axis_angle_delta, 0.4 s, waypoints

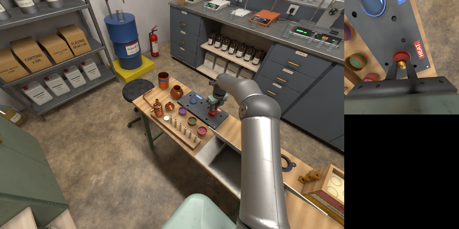R 568 429 70, 0 -1 -100, 94 -34 1, 23. Base. Head 46 53. Camera -15 203 765, 42 43 -80, 71 -70 0

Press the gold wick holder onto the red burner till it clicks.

position: 0.0 0.0 -0.5; gripper: 1.3
base: 0.0 0.0 0.0
